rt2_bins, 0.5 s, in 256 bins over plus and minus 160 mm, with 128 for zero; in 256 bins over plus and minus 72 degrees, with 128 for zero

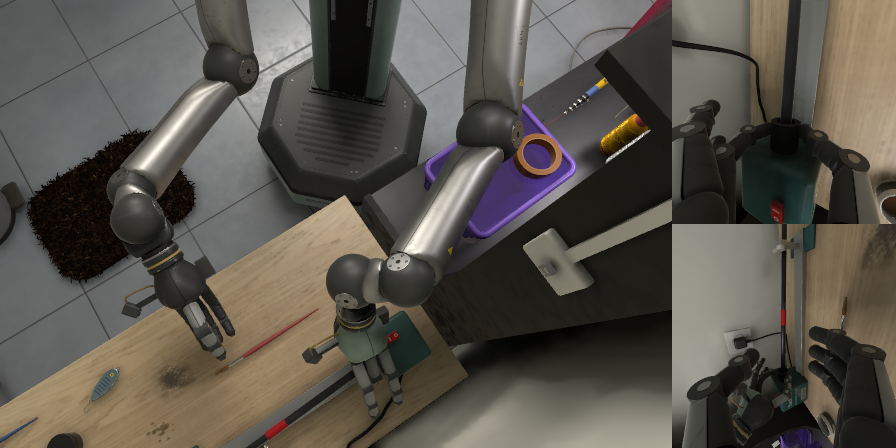R 774 -60 133, 65 62 -43, -29 -32 -90, 57, tips 0 -38 145, 23 37 146, 0 37 146, -23 37 147. L 762 180 77, 47 19 -86, -63 -61 -48, 27, tips 0 25 144, 23 -78 145, 0 -20 145, -23 -78 145. Camera 771 133 1011, -26 -5 -97, -21 98 1

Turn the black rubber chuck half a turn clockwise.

0 128 128 128 128 128 128 134 128 128 128 128 128 128 128 128 128 128 128 128 129 127 128 115 142 127 231 128 139 134 128 128 128 128 115 138 128 128 128
